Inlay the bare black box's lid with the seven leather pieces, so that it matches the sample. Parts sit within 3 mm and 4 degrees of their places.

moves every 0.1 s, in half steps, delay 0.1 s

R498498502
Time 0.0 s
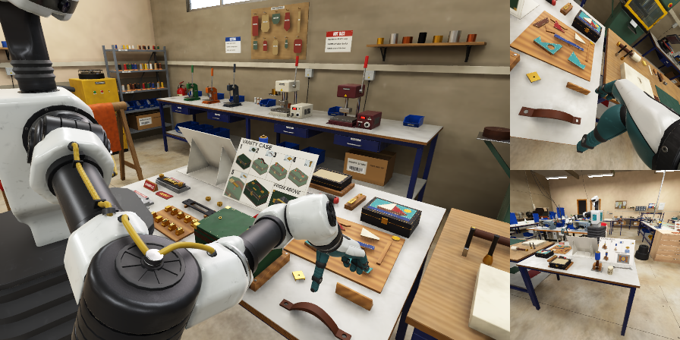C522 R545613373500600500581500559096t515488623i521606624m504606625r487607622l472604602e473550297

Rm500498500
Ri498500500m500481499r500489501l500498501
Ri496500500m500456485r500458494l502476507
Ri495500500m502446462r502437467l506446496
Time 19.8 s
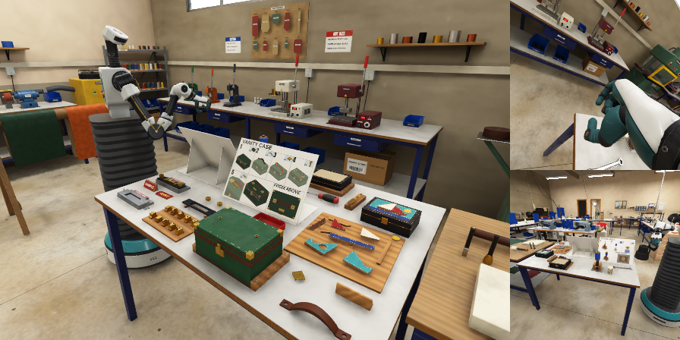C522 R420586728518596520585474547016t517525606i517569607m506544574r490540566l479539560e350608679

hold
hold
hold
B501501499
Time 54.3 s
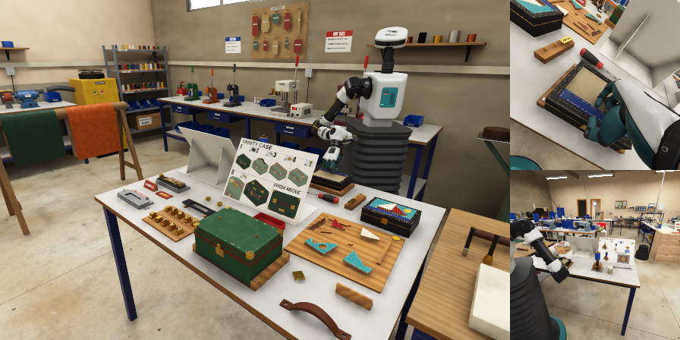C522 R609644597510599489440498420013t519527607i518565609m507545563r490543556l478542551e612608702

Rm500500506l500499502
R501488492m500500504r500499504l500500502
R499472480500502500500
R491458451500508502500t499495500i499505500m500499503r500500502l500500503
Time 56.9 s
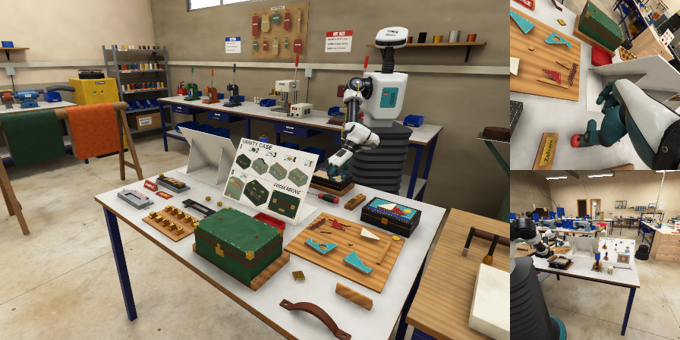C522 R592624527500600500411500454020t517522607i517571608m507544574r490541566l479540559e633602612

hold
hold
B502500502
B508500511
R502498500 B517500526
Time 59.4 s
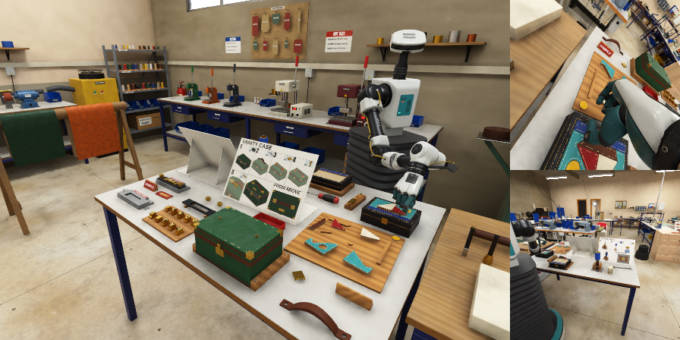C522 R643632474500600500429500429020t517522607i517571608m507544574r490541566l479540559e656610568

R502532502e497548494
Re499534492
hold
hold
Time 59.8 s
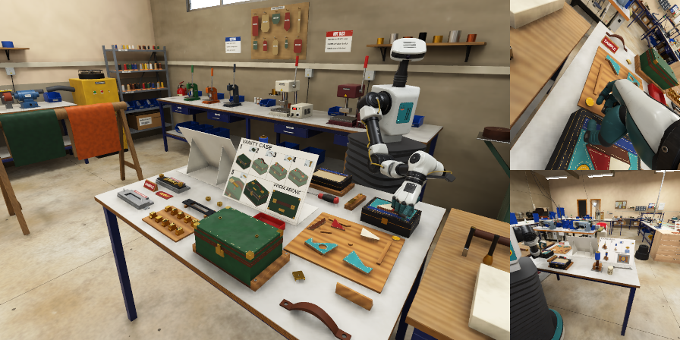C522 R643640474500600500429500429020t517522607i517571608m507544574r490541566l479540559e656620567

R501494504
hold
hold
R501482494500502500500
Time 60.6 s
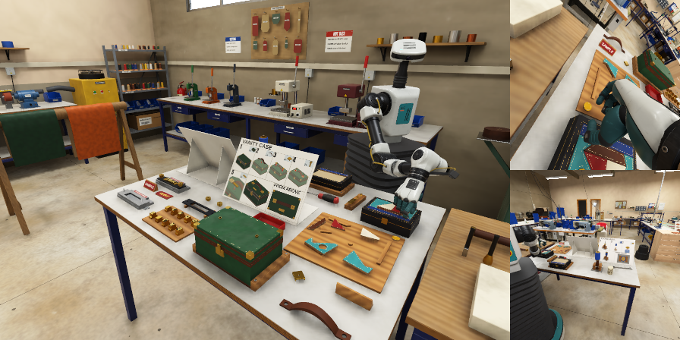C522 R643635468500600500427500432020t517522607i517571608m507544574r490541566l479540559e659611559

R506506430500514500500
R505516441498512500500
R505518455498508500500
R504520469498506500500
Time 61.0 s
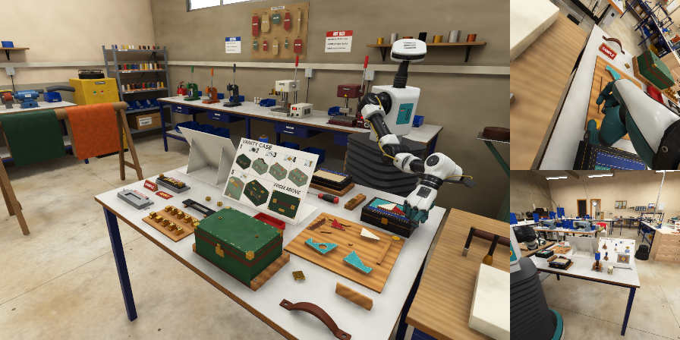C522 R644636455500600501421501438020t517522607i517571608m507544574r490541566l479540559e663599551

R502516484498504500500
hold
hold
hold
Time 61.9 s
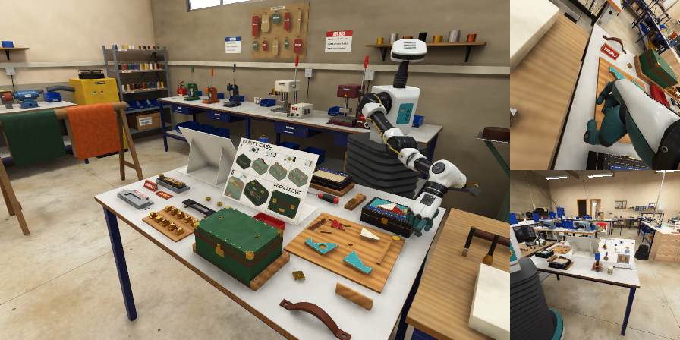C522 R645640450500600500419500441020t517522607i517571608m507544574r490541566l479540559e664591547

hold
hold
R495496507 B501500502
R488494512500502500500 B503500504
R479496519500504500500 B505500507
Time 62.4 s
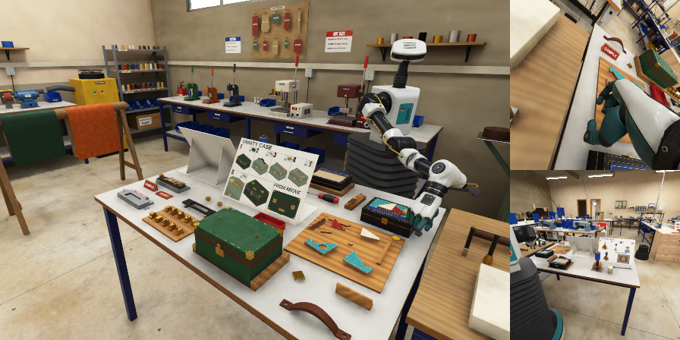C522 R645640451500600500420500440020t517522607i517571608m507544574r490541566l479540559e664592547

R471496524500504500500 B506500509
R466498529500504500500 B508500511
R457496535500506500500 B510500514
R451496538500508502500 B512500516
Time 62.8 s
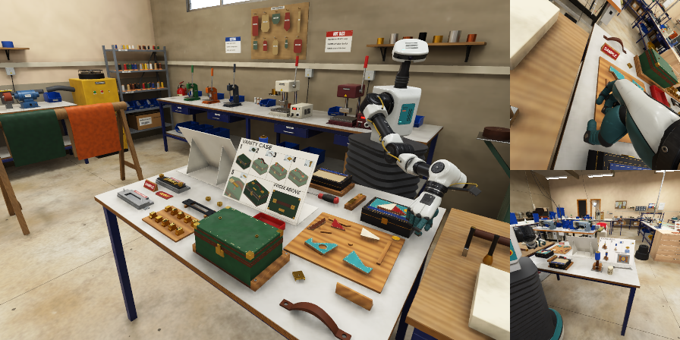C522 R645639451500600500420500441020t517522607i517571608m507544574r490541566l479540559e663601546

R446498542500508502500 B513500518
R440496547500508500500 B514500519
R435496550500508500500 B514500520
R429494555500510500500 B515500522
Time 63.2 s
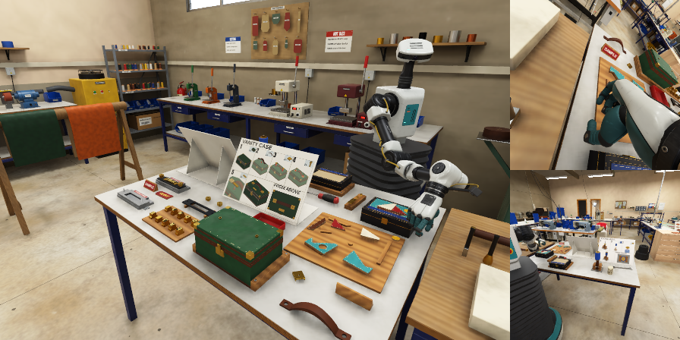C522 R645640450500600500419500441020t517522607i517571608m507544574r490541566l479540559e662608545

R429498555502510500500 B516500523
R429498555502510500500 B517500523
R427498555502510500500 B517500523
R427496555500510500500 B517500523
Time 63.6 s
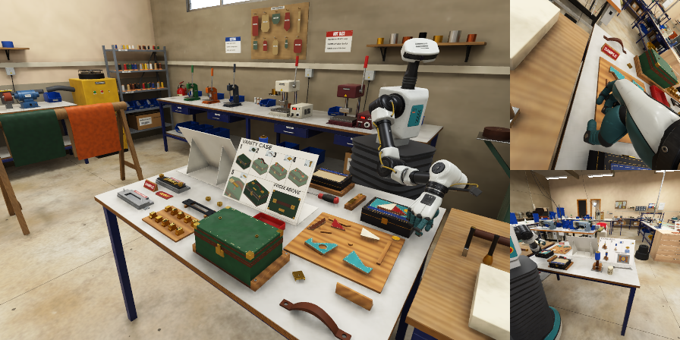C522 R645640450500600500420500441020t517522607i517571608m507544574r490541566l479540559e657615542

R427494555500510500500 B516500523
R431496553500510500500 B515500522
R435496552500508500500 B515500520
R439496549500508500500 B514500519
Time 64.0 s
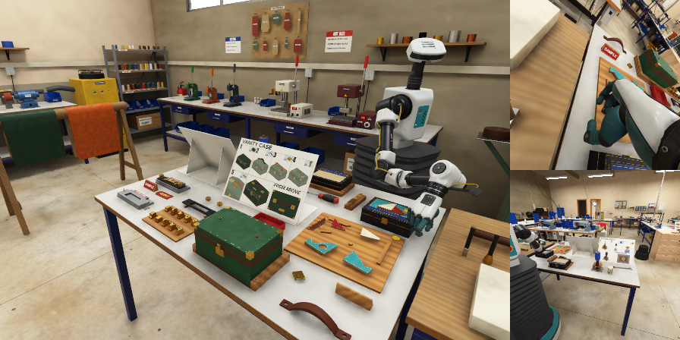C522 R645640450500600500420500441020t517522607i517571608m507544574r490541566l479540559e649619540

R446496542502508500500 B513500518
R451496538502508500500 B511500516
R456494533 B510500514
R464496530500504500500 B508500511
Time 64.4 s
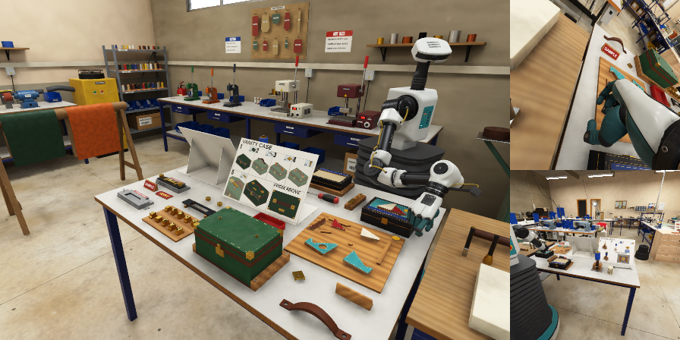C522 R645640450500600500419500441020t517522607i517571608m507544574r490541566l479540559e639617538

R473494522500504500500 B506500509
R480496517 B504500507
R488496512500502500500 B503500504
hold
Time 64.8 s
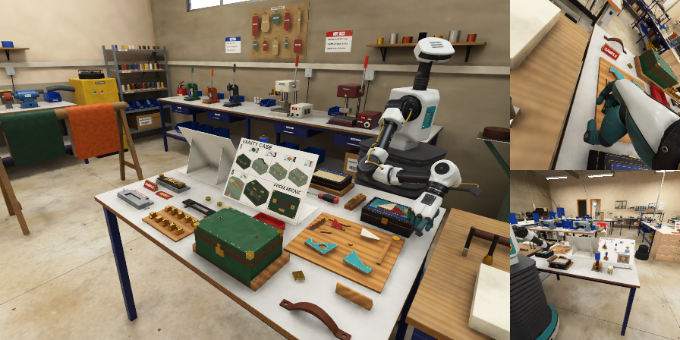C522 R645640451500600500420500440020t517522607i517571608m507544574r490541566l479540559e631612537

hold
hold
hold
R500494502e493500497
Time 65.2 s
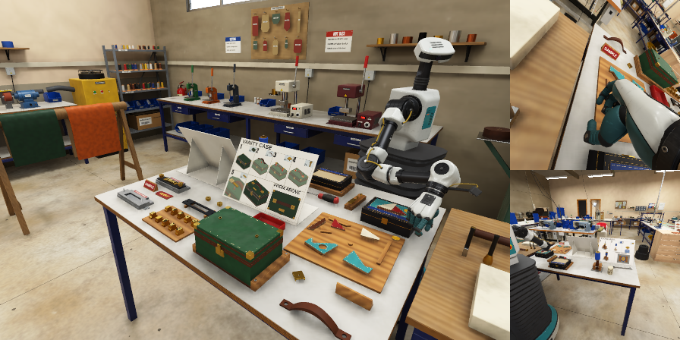C522 R645640451500600500420500441020t517522607i517571608m507544574r490541566l479540559e631612537

Re489502494
Re484506490
Re480506487
Re476506485
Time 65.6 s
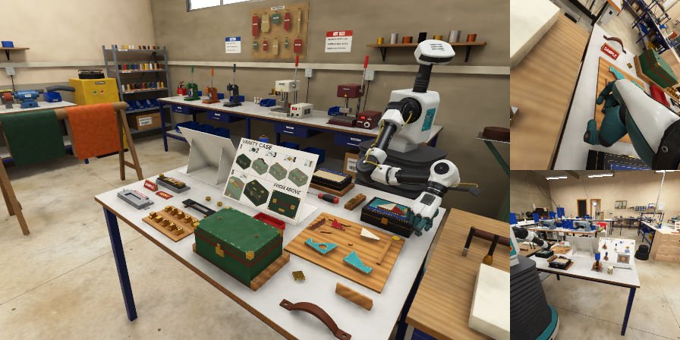C522 R645640451500600500420500441020t517522607i517571608m507544574r490541566l479540559e629614535

Re473504484
Re471502484
R502494502e474498486
R502496502e476494487
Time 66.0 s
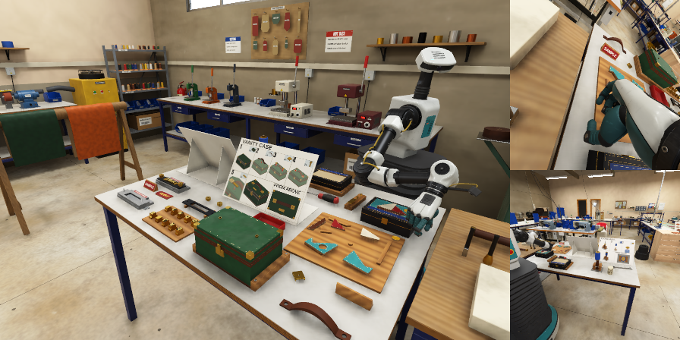C522 R645640451500600500420500441020t517522607i517571608m507544574r490541566l479540559e624615532

Re480492491
hold
hold
hold
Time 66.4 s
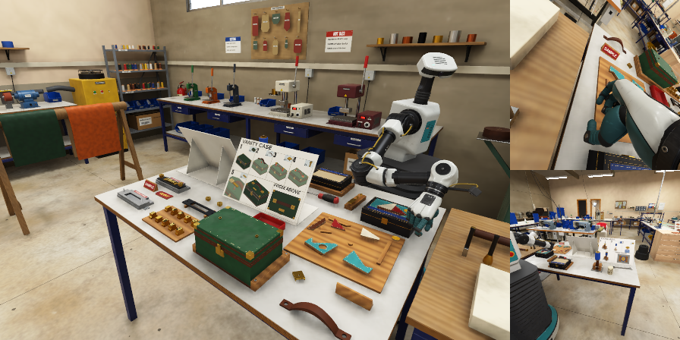C522 R645639451500600500420500441020t517522607i517571608m507544574r490541566l479540559e622614531

R490494485
R477492465500498500500
R454492436
R435494417500496500500
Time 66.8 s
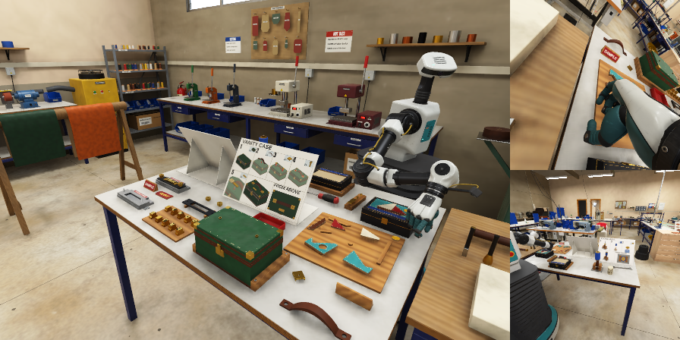C522 R640638444500600500420500440020t517522607i517571608m507544574r490541566l479540559e625615528

R418498411498496500500
R406500421498494502500
R390502439498494502500
R381504459
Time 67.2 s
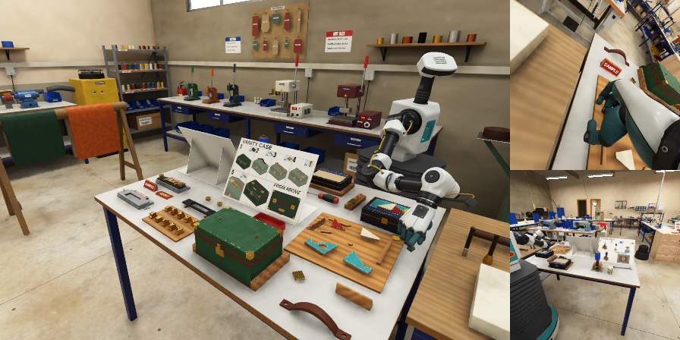C522 R625639429500600501422501437020t517522607i517571608m507544574r490541566l479540559e631614523

R373506478496496501500
R374506492496496503500
R383508503498496502500
R400510509
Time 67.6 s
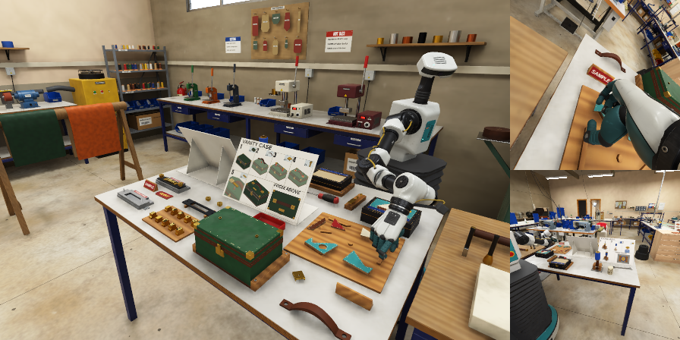C522 R598642424500600501424501435020t517522607i517571608m507544574r490541566l479540559e626605521

R426510509498498500500
R453510509
R479506507
R493500507498500502500
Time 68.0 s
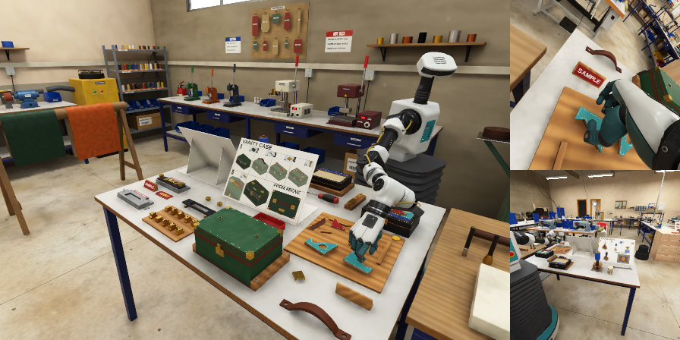C522 R587644425501600501425501434020t517522607i517571608m507544574r490541566l479540559e624603521

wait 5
R503496506
hold
R503496506
hold
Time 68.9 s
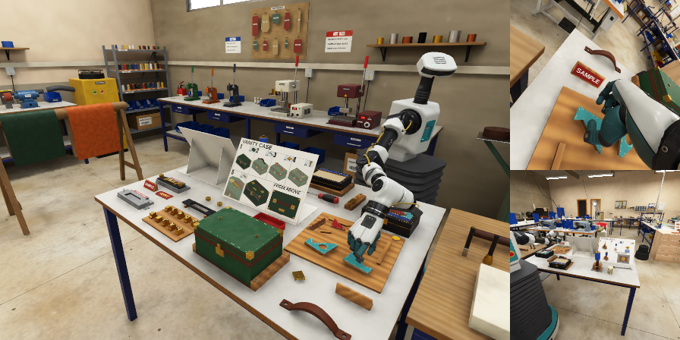C522 R587644425500600500425500434020t517522607i517571608m507544574r490541566l479540559e624603522

hold
R503512504
R503528504
R503540504
R501538504
R503530504500498500500
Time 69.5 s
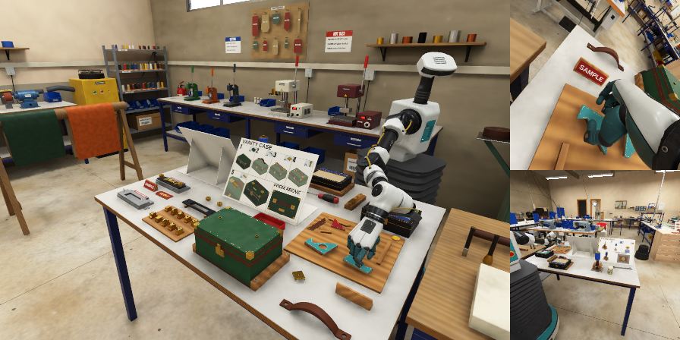C522 R587649425500600500425500434020t517522607i517571608m507544574r490541566l479540559e626605521

R501518504
R501506506
hold
hold
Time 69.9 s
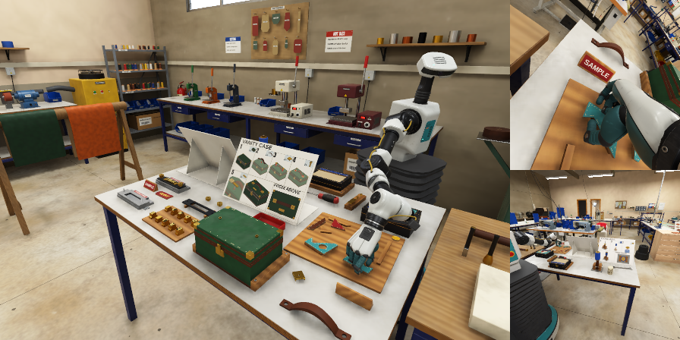C522 R587655425500600500425500433020t517522607i517571608m507544574r490541566l479540559e628607520

Rt501505500i501495500
hold
Rt500504499i500495500
Rt500502499i501495500
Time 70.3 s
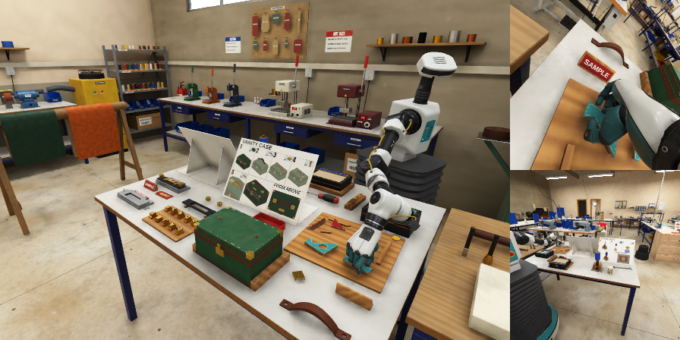C522 R587655425500600500425500433014t518526607i518567608m507544574r490541566l479540559e628607520

Ri501495500
Rt500499500i500499500
Rt500501499i500498498m500500499
Rt500505498i501496497m500500497r500500497l500500498
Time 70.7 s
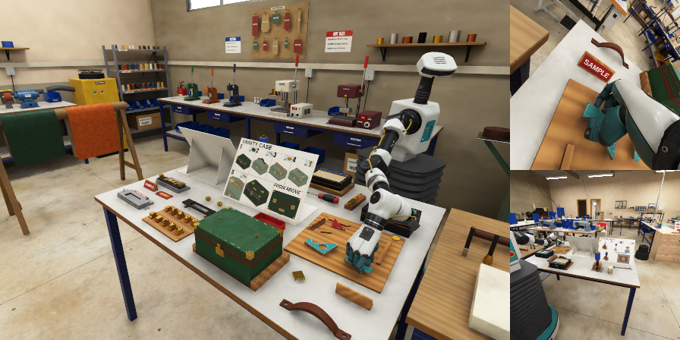C522 R587655425500600500425500433012t518527606i518563608m507544574r490541566l479540559e628607520

Rt500506498i501493497
R503490506m500500497r500500497l500500497
R503482506t500507497i501491496m500500497r500500497
R501466504m500500497l501501498
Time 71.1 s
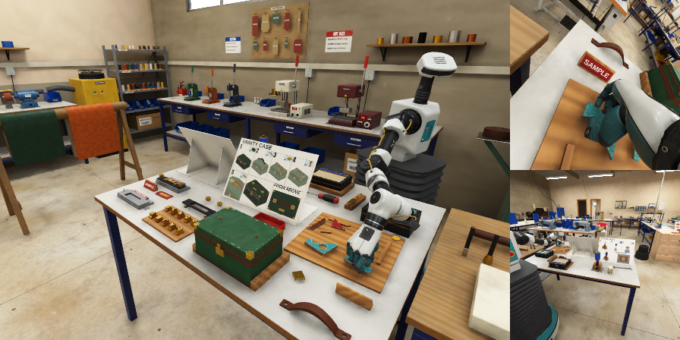C522 R587654425500600500425500433011t518528607i518563608m507544570r490540563l479540556e628607520

R501452506t499505497i501493497m500500497r500500497l501501498
R501438506t499503498i501495499m500500497l500501498
R501434506m500500497r500501497l500500498
R501442506i501495498m500501498l500500498
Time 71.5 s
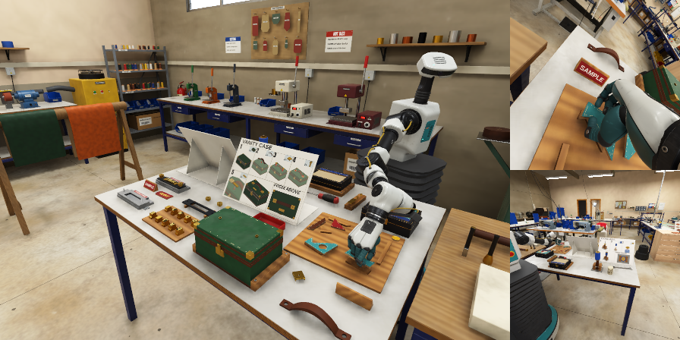C522 R587647425500600500425500433010t518528607i518564608m507544567r490540560l479541554e625604521

R503456506
R501474506
R501486506
hold
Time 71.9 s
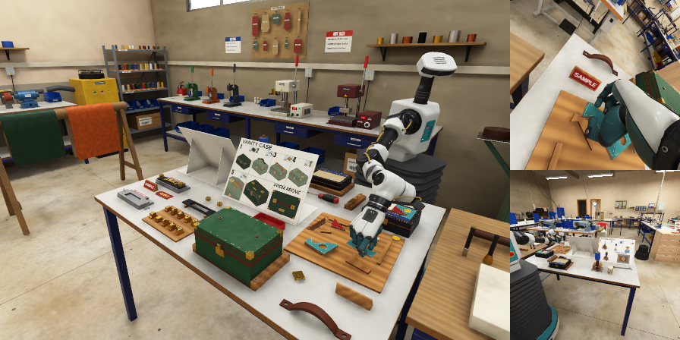C522 R587638425500600500425500433011t518528607i518564609m507545565r490541558l479541552e623600521

hold
R524486500500490500500
R552478494500476500500
R587476487500458500500
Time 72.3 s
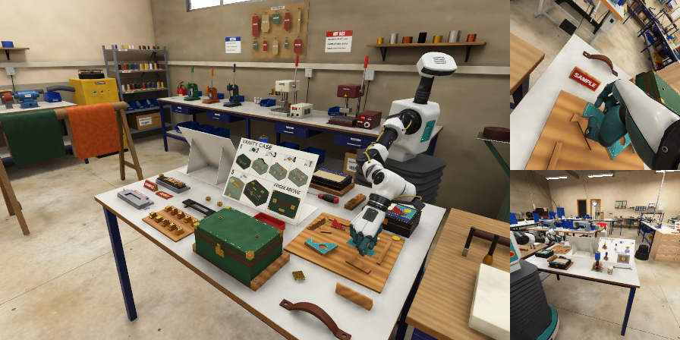C522 R588638424500600500427500432011t518528607i518564609m507545565r490541558l479541552e623600521

R613478481500444500500
R626476476500436498500
R629474473500434498500i501494497r499501500
R627466471498434498500t499504498i501493497m500500499r499501499l500501500
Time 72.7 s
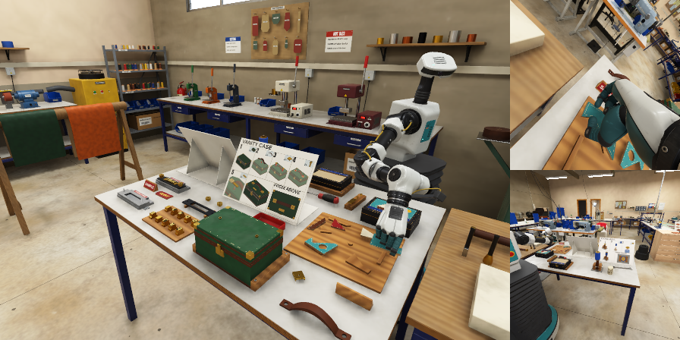C522 R611633419500600501459501409011t518528607i518564609m507545565r490541558l479541552e624602521

R624458474498434498500l500501499
R617440485500434500500m500500498r500501499
R611428498500434500500t499502498i501495498m500500499
R604418521498436500500m500500501
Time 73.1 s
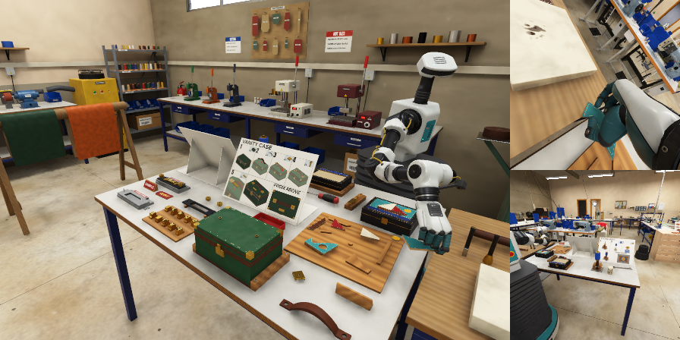C522 R632626415500600500498500400011t518528607i518564608m507545564r490542557l478542551e632604516

R599418542500436498500t499503498r500500501l500499501
R594424563500436500500i501493497
R592432575500436500500t499504497m500500499r500500499l501500500
R591446586500436500500t500505497i502492496l500501499
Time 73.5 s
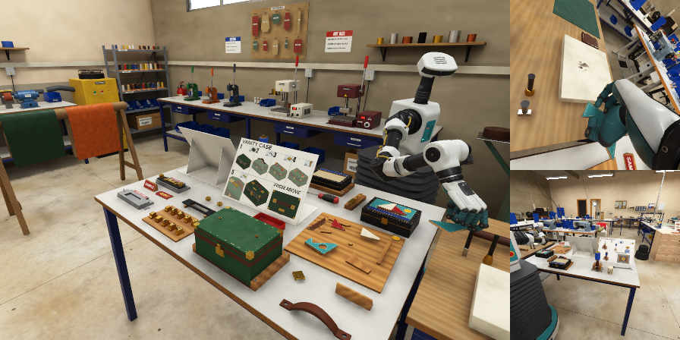C522 R653611421500600500541500409011t518528607i518564609m507545564r490543557l478541552e634600513

R590456590502434498500t500506497i502491496
R586470592502434498500t500507496i502490495
R584478593502434500500
R582490591502434500500
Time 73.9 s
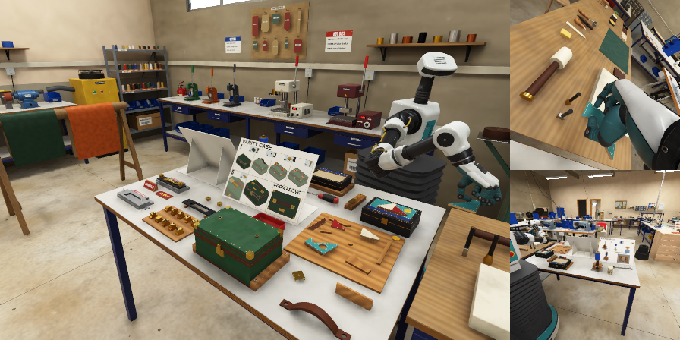C522 R670603437500600499576499435011t518528607i518563609m507545563r490543556l478542551e628597515

R578498588504434499500
R569512583504434499500
R560522580502434500500
R547542574502434498500
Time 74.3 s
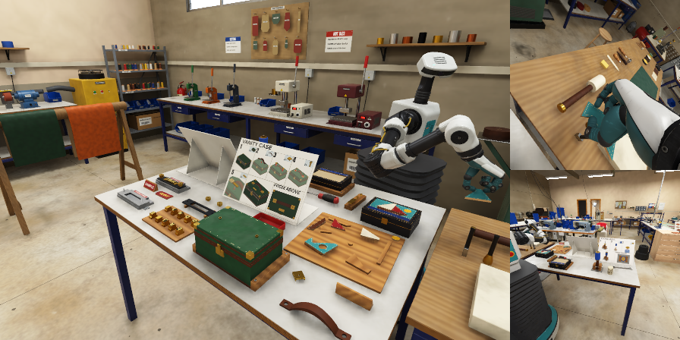C522 R687603456499600499598500481011t518528607i518563609m507545563r490543556l478542551e630600515

R528562565502436500500
R498588545502442500500
R474606526502450500500
R455608509502464500500
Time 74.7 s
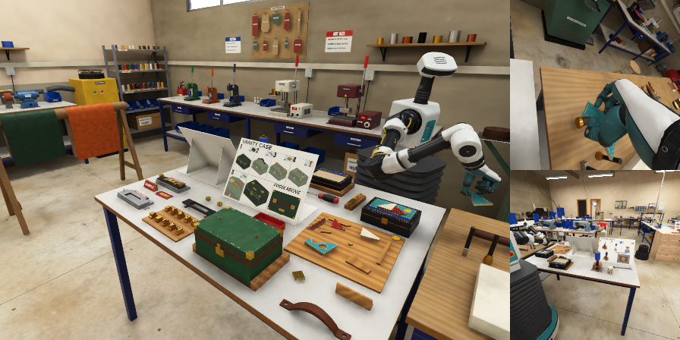C522 R692614466500600499598500519011t518528607i518563609m507545563r490543556l478542551e630603517

R451596499502474500500
R463572495500484500500
R477550497
R490524499t499506497i501492496
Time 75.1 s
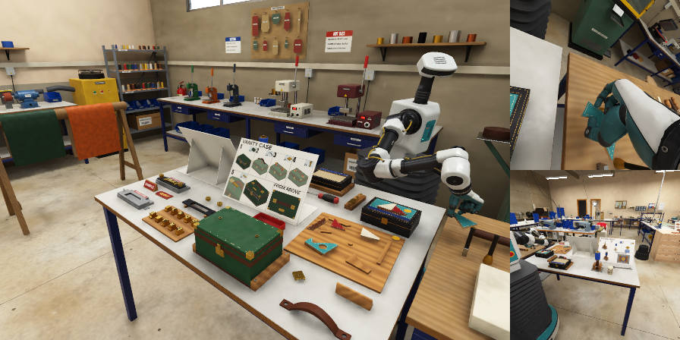C522 R682635466501600500592499539011t518528607i518563609m507545563r490543556l478542551e626607522

R496506503500498502500t499504497i501494497m500501499
Rt498502498m500501500
Ri501495498m500500501r500500501l501499501
Rm500499502
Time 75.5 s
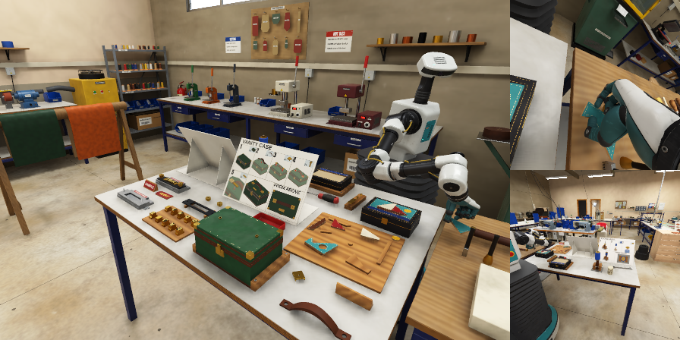C522 R682638466500600500592500540011t518528607i518564609m507545563r490543556l478542551e627608522

hold
R500496502
R500496500
Rt499503498i501494497
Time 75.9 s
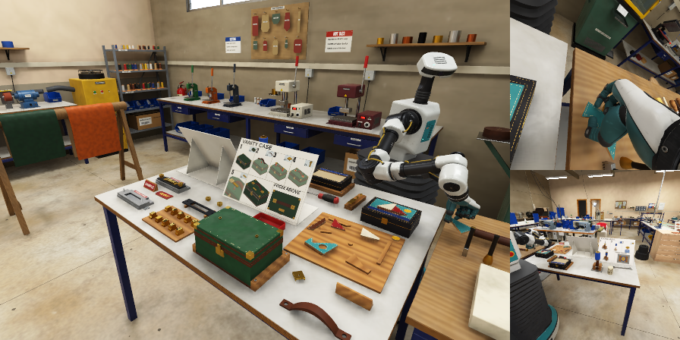C522 R681638466500600500592500540011t518528607i518564609m507544565r490543557l478541552e627608522

hold
Rm500500499
hold
Rr500500499l500501499
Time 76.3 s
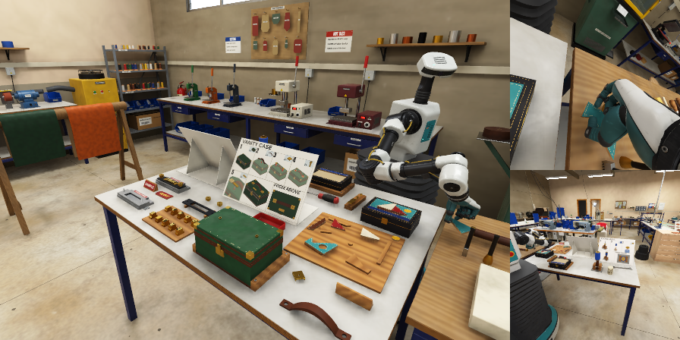C522 R681638466500600500592500540011t518528607i518564609m507544564r490543557l478541552e627608522

R500490502t499504498i501493497
R500476502498500498500m500501499e498484502
R500458502r500501499e501468504
R501442504t499504497e507458503
R501438506i501493496e510458501
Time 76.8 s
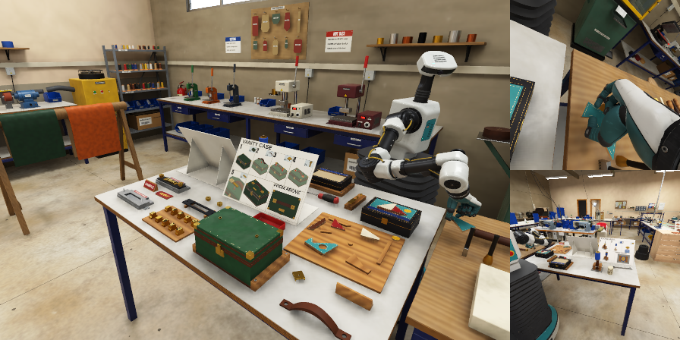C522 R681632465501600499592500540011t518528607i518563609m507545563r490543556l478542551e627603522

R501444504t499505497e512462500
R502454502e512464502
R502458502e512464502
R500464502e511466504
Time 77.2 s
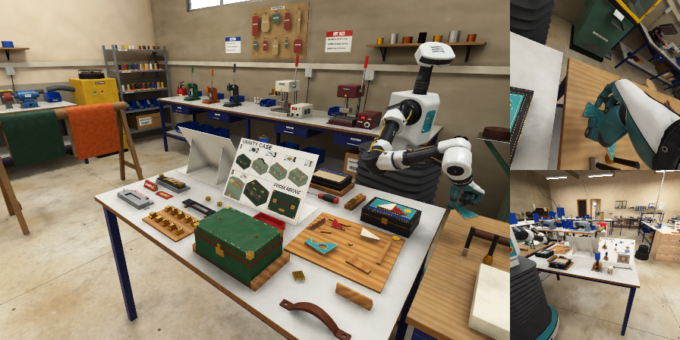C522 R681623466501600500592499540011t518528607i518564608m507545563r490543556l478542551e629597522

R500478502500500502500t499502498i501495498e509476505
Rm500499501r500499501l501500501
Rl501499501
Rm500499502r500499501
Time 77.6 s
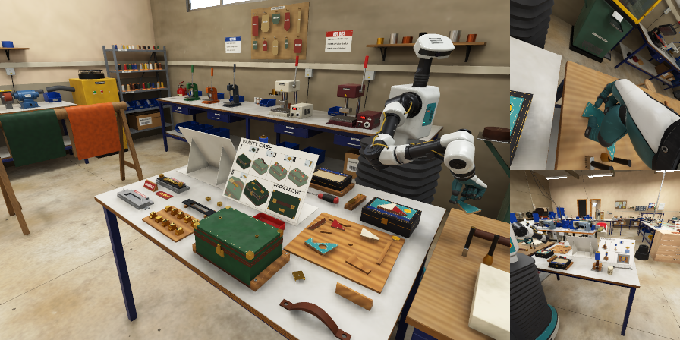C522 R681619466500600500592500540011t518528607i518564609m507545563r490543556l478542551e631592523

hold
hold
R501496504 B499500499
B496500492
